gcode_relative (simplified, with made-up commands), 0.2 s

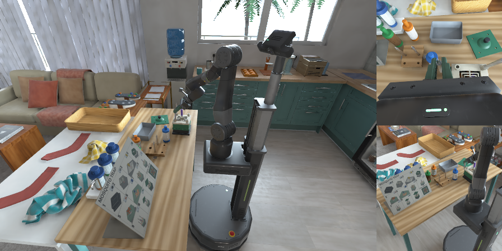R 391 -213 246, 72 4 -69, 5 -100 0, 11. Base. Camera 203 938 876, 7 -84 -55, -100 -8 0

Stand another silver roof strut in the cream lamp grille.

G91 G1 X9.4 Y-36.0 Z9.1 A0.2 B-0.2 C-4.7 S8.1
